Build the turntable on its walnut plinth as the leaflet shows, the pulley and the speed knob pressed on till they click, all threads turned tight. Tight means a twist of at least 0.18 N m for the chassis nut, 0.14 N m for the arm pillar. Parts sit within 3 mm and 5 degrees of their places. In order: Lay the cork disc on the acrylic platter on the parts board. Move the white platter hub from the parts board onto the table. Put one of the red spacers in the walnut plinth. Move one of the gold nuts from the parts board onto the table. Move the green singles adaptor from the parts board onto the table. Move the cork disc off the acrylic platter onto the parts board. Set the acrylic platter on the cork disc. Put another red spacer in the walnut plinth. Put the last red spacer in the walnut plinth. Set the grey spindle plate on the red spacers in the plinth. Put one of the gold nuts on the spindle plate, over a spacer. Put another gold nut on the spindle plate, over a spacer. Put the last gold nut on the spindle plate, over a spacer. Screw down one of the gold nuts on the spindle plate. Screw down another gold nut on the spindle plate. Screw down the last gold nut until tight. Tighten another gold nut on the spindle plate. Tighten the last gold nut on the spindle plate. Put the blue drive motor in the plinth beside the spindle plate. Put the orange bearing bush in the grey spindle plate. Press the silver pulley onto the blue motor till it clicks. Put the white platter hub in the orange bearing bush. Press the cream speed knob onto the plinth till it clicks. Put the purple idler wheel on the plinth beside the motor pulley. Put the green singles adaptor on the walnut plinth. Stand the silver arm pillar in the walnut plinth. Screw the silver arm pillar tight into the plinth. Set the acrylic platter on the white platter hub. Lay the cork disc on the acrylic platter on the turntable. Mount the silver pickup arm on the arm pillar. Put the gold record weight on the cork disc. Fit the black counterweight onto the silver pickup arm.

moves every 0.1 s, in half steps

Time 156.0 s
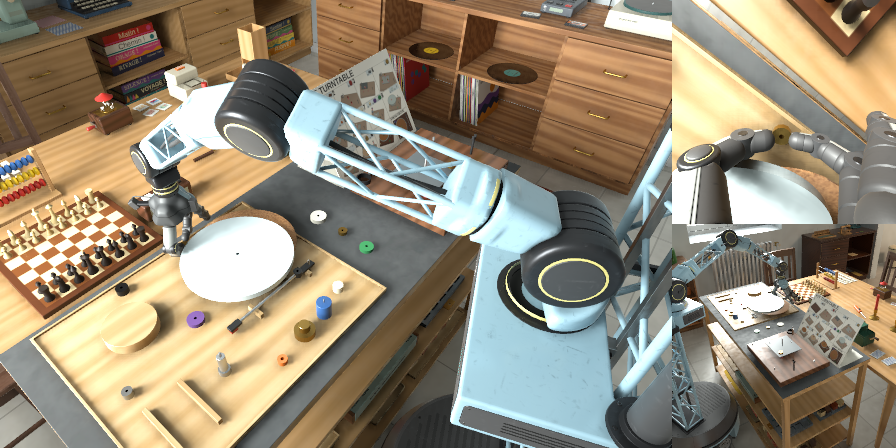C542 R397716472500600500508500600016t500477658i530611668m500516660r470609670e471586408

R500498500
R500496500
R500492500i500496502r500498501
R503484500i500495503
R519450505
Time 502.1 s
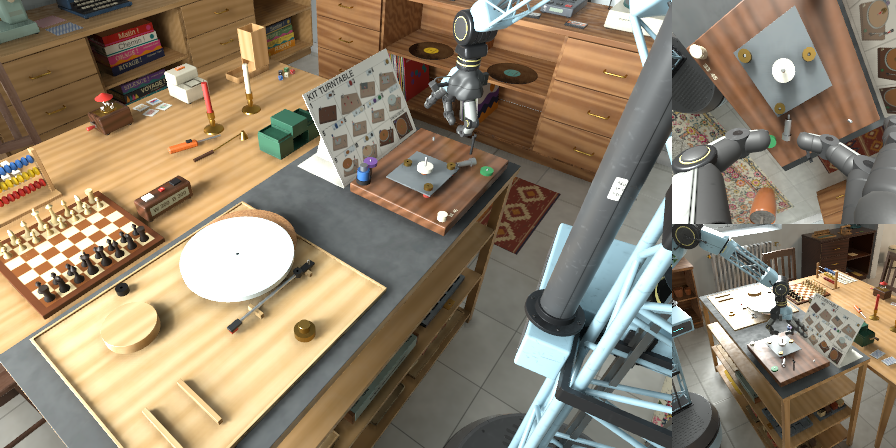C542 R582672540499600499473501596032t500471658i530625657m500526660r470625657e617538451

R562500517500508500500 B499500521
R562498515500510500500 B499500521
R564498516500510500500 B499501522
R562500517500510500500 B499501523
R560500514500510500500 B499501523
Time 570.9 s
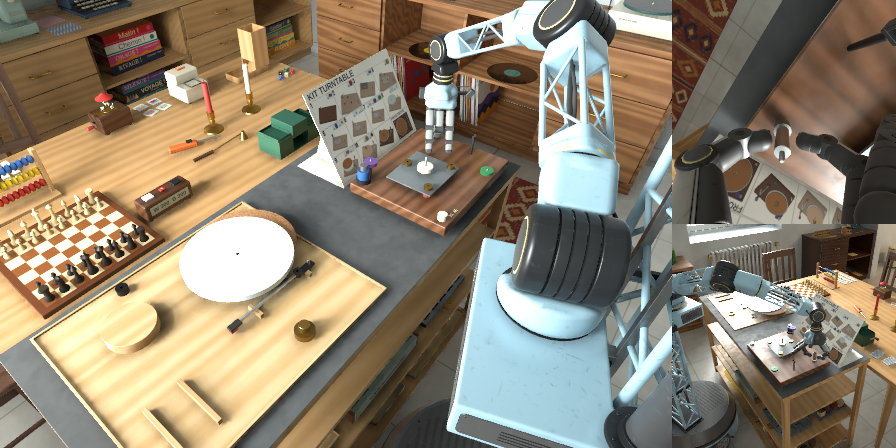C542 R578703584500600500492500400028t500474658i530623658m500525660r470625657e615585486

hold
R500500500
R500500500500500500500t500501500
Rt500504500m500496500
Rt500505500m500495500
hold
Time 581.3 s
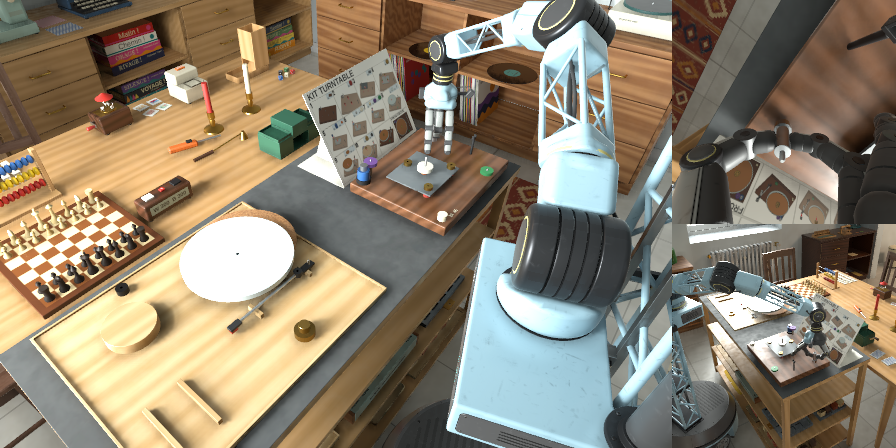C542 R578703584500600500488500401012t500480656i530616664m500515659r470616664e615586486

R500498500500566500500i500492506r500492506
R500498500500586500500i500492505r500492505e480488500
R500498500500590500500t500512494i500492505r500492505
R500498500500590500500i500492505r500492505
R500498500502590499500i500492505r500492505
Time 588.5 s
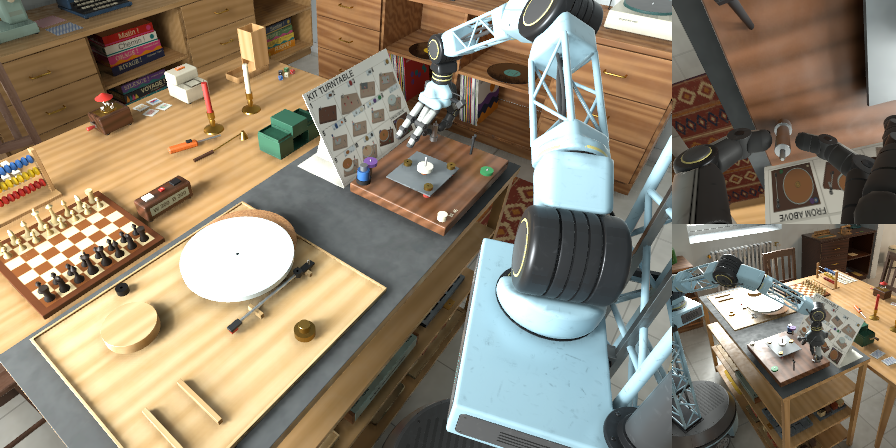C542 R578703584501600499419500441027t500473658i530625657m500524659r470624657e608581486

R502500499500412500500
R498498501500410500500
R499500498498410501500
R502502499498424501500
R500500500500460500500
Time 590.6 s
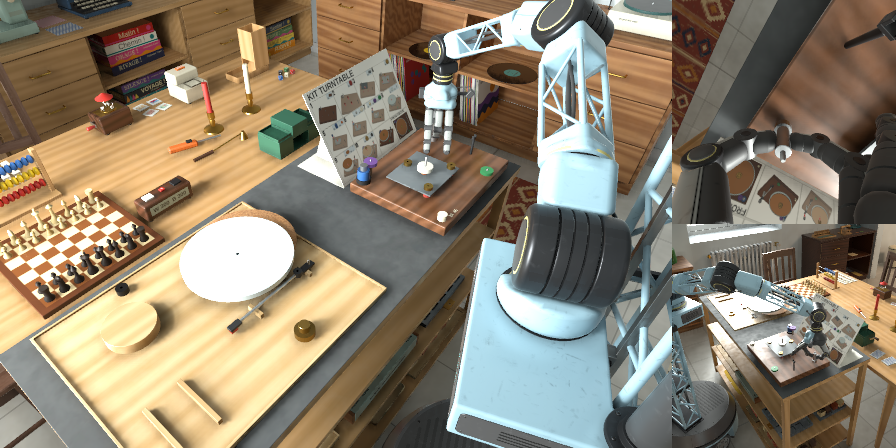C542 R578703584501600499483499401012t500480657i530618662m500515659r470617663e614586486

R497498500500578500500t500513494i500492506m500480489r500492506
R497498500502590499500i500492506r500492505
R498498501502590499500i500492505r500492505
R498500501500590500500i500492505r500492505
R498500501500590500500i500492505m500479488r500492505e477488500
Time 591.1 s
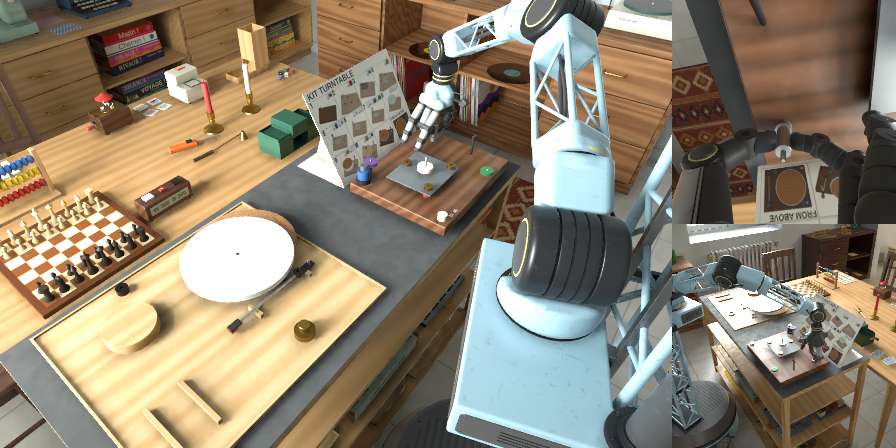C542 R578703584500600499416499446012t500481657i530606671m500516659r470606671e608582486

R500500500502590499500i500492505r500492505
R500500500502590499500i500493504r500493504
R498500501500590500500
R498500501500590500500
R501500502500592500500
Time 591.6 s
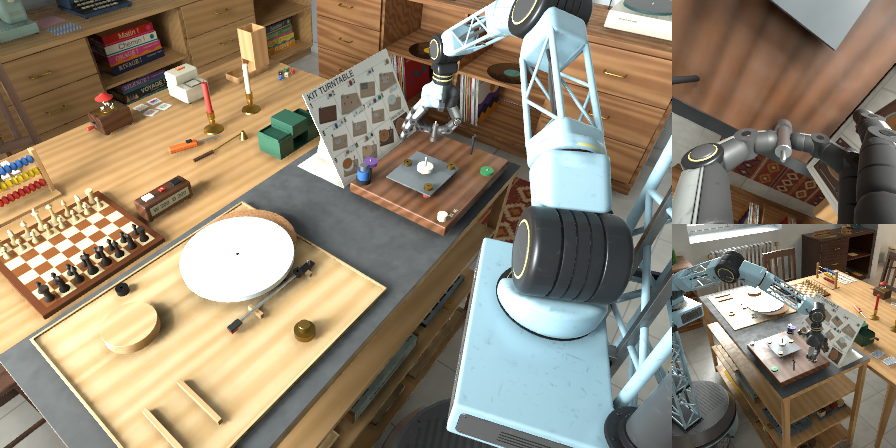C542 R578703585500600499404500526011t500481657i530598675m500516659r470598675e601578486

R501500502500594497500e470492501
R501500502499594498500
R501500502500594500500
R501500502500594500500
R501500502499594498500
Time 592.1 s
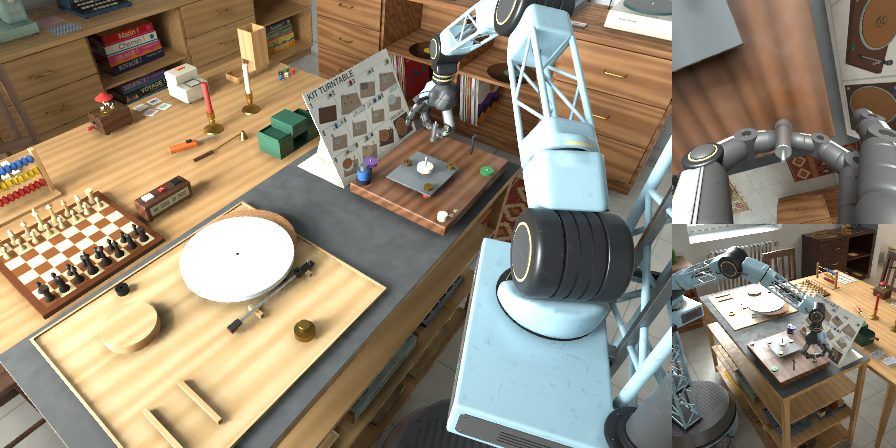C542 R578703585500600499459500591011t500481657i530598675m500516659r470598676e592576486

R503500500499594498500
R503498500499594498500
R503498500500594500500
R502500499502594499500
R502500499499594498500e471498495
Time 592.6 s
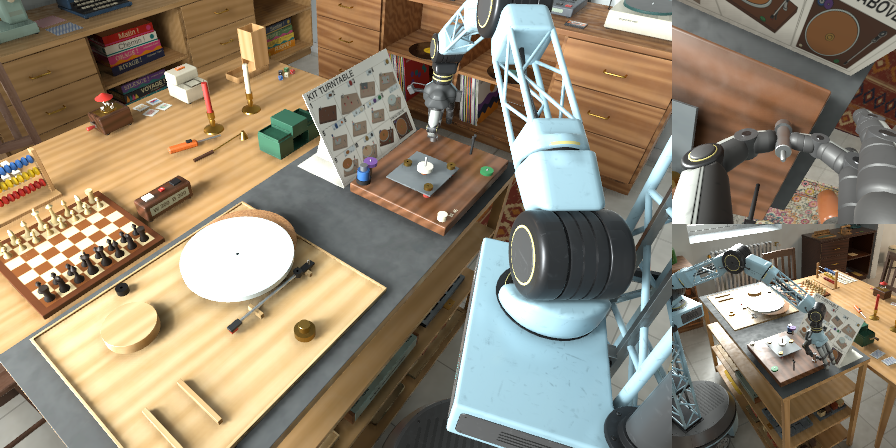C542 R578703585500600500536500593011t500481657i530598675m500516659r470598676e582574486

R502498499499594498500
R503498498500594500500
R503500498500594500500
R503500498500594500500
R502498499500594500500
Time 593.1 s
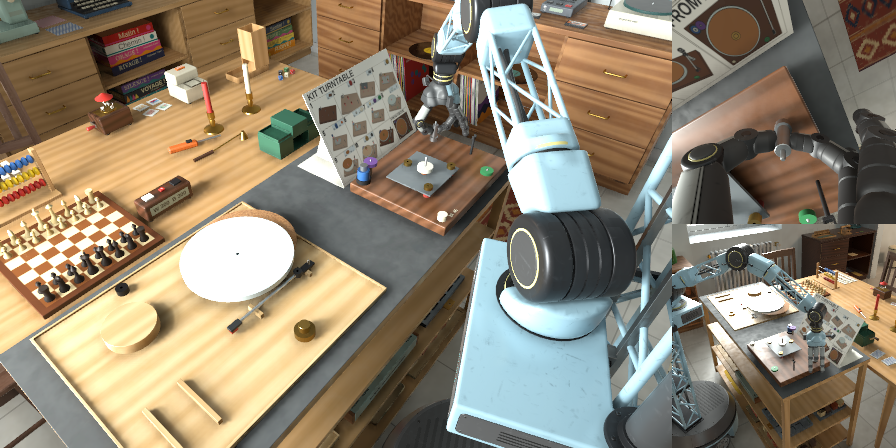C542 R579703585500600500597500524011t500481657i530598675m500515659r470598676e574575486

R502498499500594500500
R500498500500580500500
R500500503500544500500
R500500503500514500500
hold
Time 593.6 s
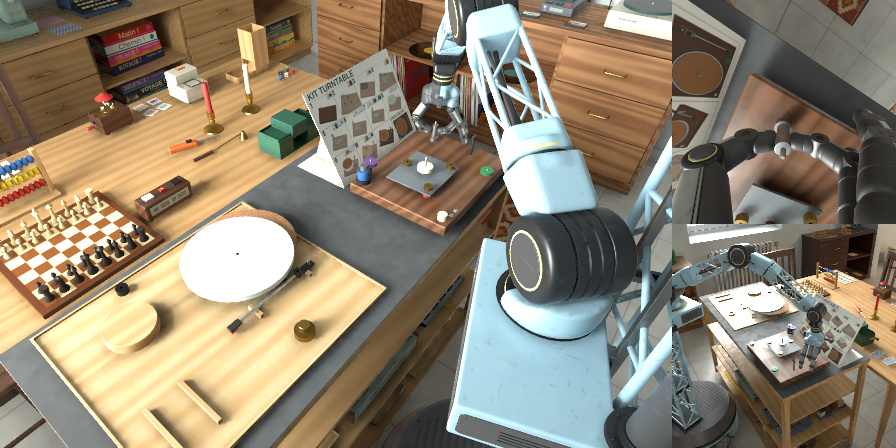C542 R578703584500600500598500478011t500481657i530598675m500515659r470598676e568575485

hold
Rt500508496m500487493
Rt500501499m500497499
Rt500499500m500500501
Rm500501500
R501500502t500499500
Rm500501499
Rt500496500m500503500
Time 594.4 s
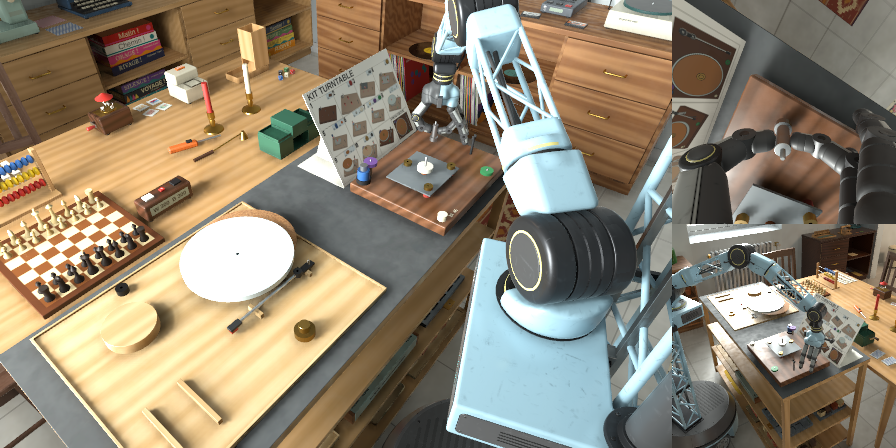C542 R579703585500600500598500478016t500478658i530598675m500517660r470598676e568576485

Rt500493501i500512493m500507500r500512493
Rt500493500i500516490r500519488
Rt500497500i500516490r500520487
Rt500501500i500514490r500514489
Ri500511491r500509493
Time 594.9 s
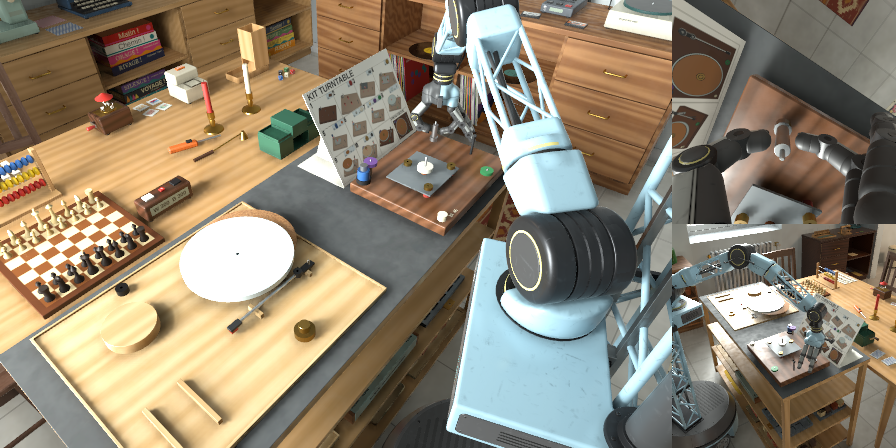C542 R579703585500600499598500478028t500473658i530617664m500524660r470618662e568576485

R500500500500486500500t500501500r500506495
R500500500500450500500i500504496e524496501
R500500500500418500500i500505496r500501499
R500498500500406500500i500503497
R497500500500406500500i500504496
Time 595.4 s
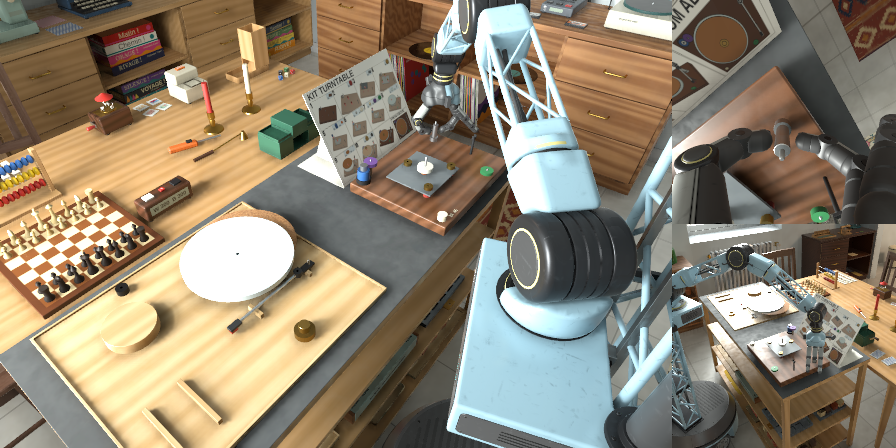C542 R579703585500600499596500529027t500474658i530623659m500524660r470623658e573575486

R500500500500408500500r500502498
R500500500498408501500
R500498500498406501500
R499500498500406500500e541500501
R500500500500408500500
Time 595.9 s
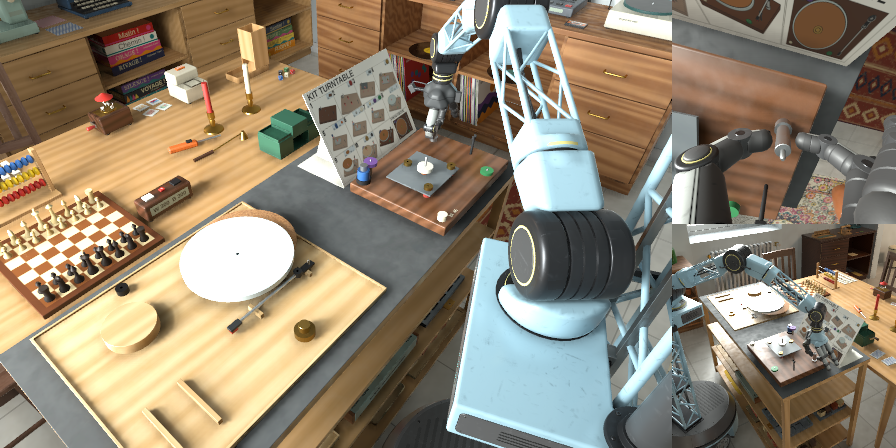C542 R578703585501600499539500592027t500474658i530625657m500524660r470623659e582575486

R500500500500422500500
R500500500498458501500
R499500498498488501500
hold
hold
hold
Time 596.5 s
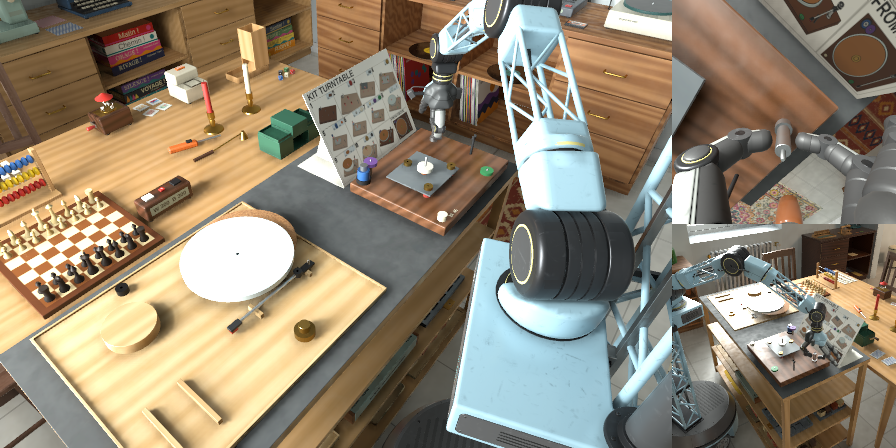C542 R578703585500600499504501600027t500474658i530625657m500524660r470623659e587575486

Rt500501500m500499500r500502498
Rt500504500m500496500
Rt500505500
Rm500496500
Rt500503500m500496500
Rt500503500m500496500
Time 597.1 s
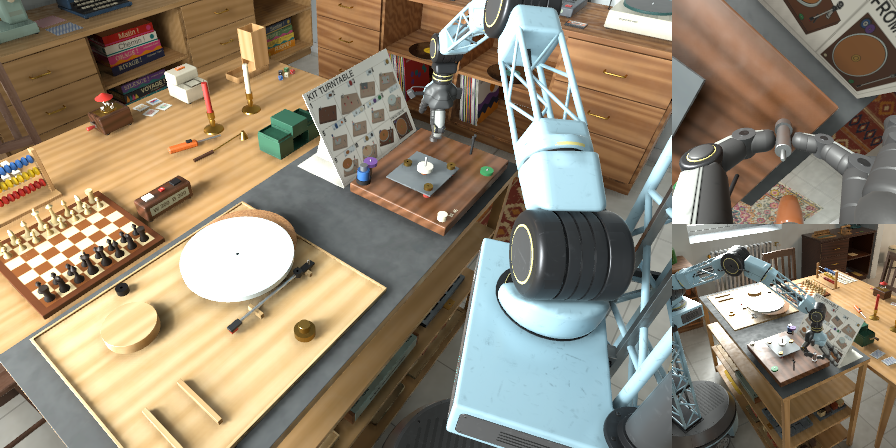C542 R578703585500600499504501600018t500478658i530625657m500520660r470622659e587575486

Rt500503500m500496500
Rt500498500m500495501
Rt500503498i500498502m500494497r500502498
Rt500508495i500494505m500487492r500498501
R502500499500502500500t500514492i500493506m500480487r500494505
R502498499502532499500i500492506r500493506
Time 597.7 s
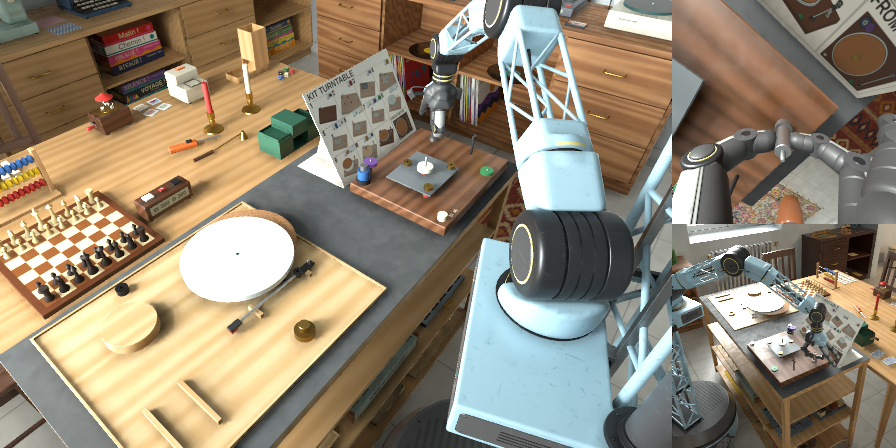C542 R578703585500600499507501600012t500480657i530619662m500516659r470615665e587575486

R502496499502570499500t500513493i500492506m500479488r500494504
R500496500500592500500i500492506r500495503
R499498498500596500500i500492505r500495503
R496498501500596500500t500513493i500492505r500492505
R494498502500598500500i500492505r500492505
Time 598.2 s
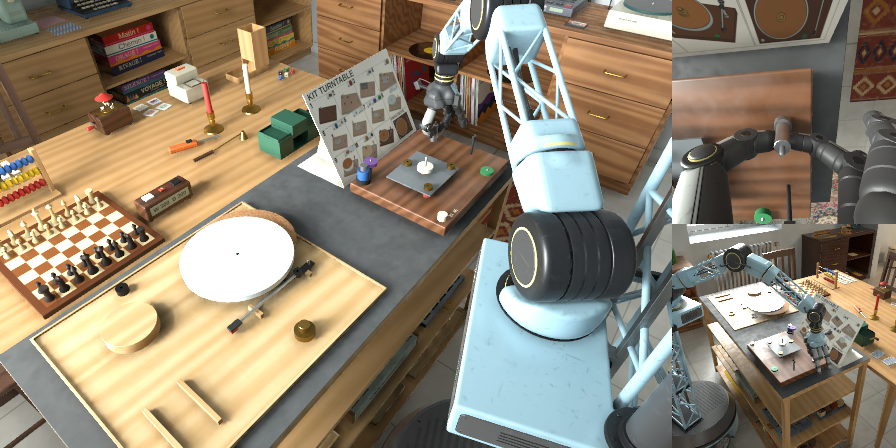C542 R579703584500600499579501562011t500480657i530607670m500514659r470606671e579574486

R494498505500598500500i500492505r500493504
R495498507502598499500i500492504e466506502
R497498505499592498500i500493504r500497501
R498498507500558500500i500494503r500497501
R499498506500522500500
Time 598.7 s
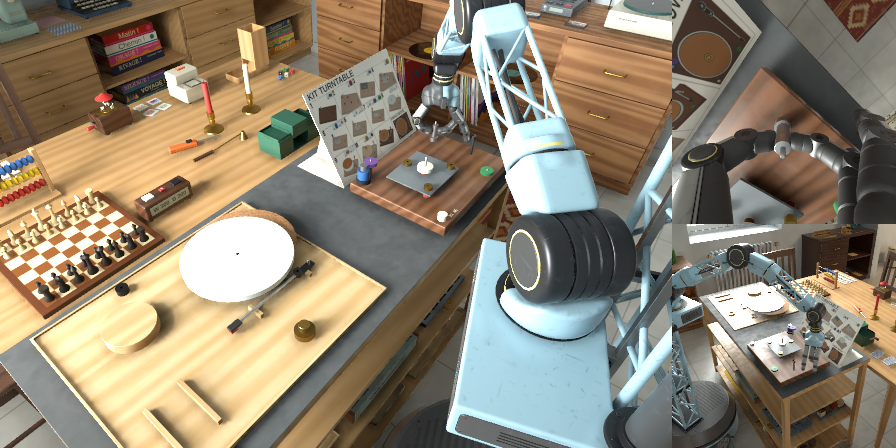C542 R579703584500600500600500496011t500481657i530596676m500515659r470599675e570574485

R499498506r500496502
hold
Rt500510495m500484491
Rt500503498m500494497r500501499
Rt500499500m500499500r500503499
Rm500501500
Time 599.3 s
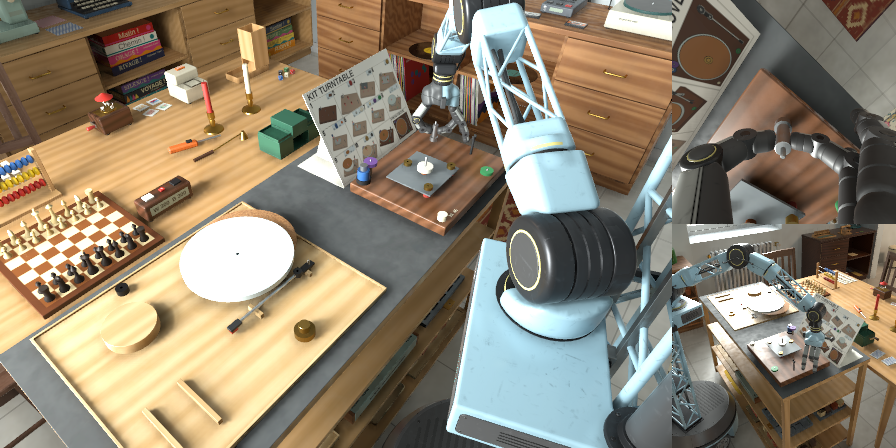C542 R579703584500600500600500496013t500480658i530595676m500516660r470597675e570574485

Rt500499500
Rm500500499
Rt500497499m500502499
Rt500493500i500510495m500507500r500508495
Rt500490500i500517491m500511500r500514492
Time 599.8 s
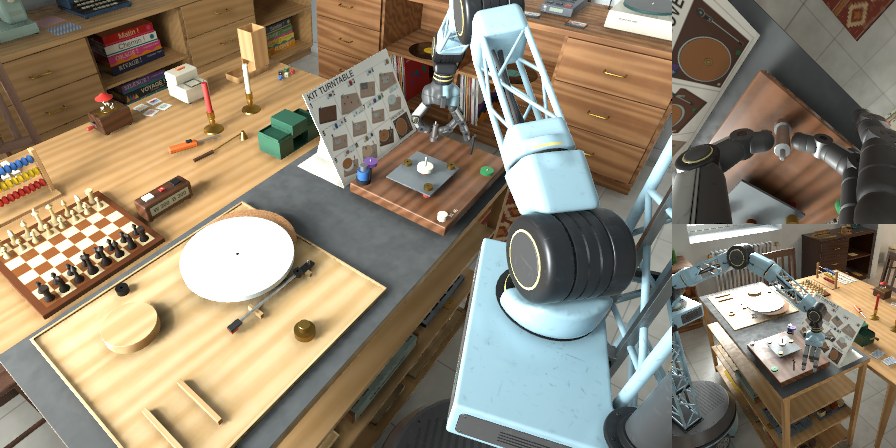C542 R579703585500600500600500495023t500475657i530600674m500521660r470603673e570575485

Rt500494500i500517490m500507500r500515490
Rt500498500i500515490m500503500r500516488
Rt500501500i500511491r500511491
Ri500510492r500512490
Rt500501501
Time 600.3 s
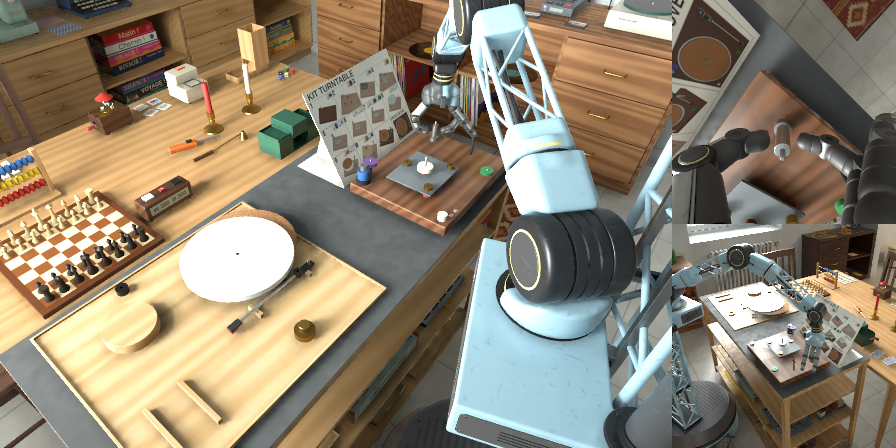C542 R579703585500600500600500495032t500471657i530620662m500526660r470622660e570575485

hold
Ri500504497
hold
R500500500499494498500t500498500m500502501
R498498501501464494500
R497498502503432490500m500502500
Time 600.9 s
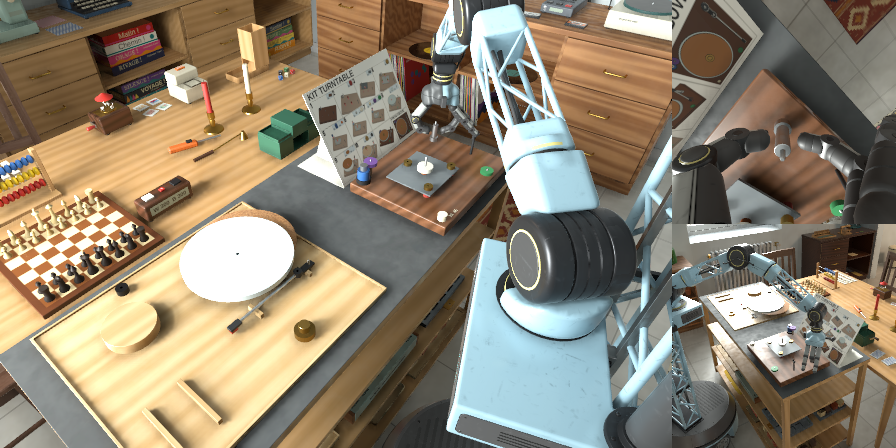C542 R579703585502600500600498506033t500470658i530624658m500527660r470623658e570575485

R498504501502418493500
R499512498500414497500
R502518499499414498500
R500518500500414500500
R497520500500416500500e547504504
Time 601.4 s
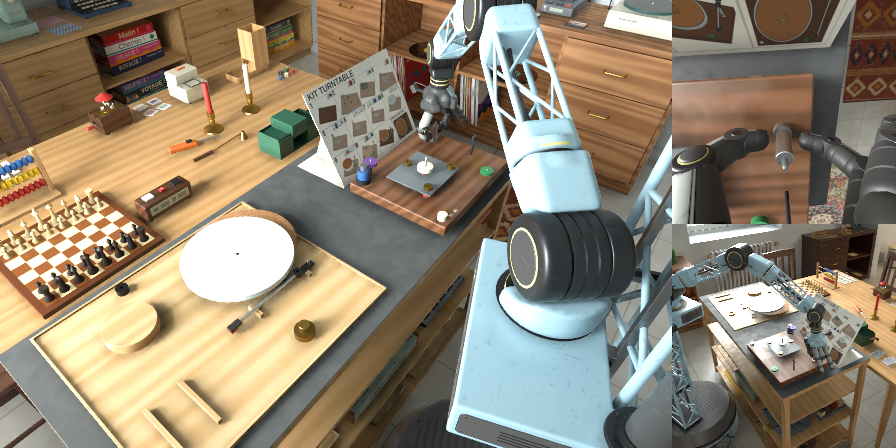C542 R578706585504600503565495575035t500470658i530624658m500528660r470623658e576574486

R502518499500422500500e547504504
R502512499501450502500
hold
hold
hold
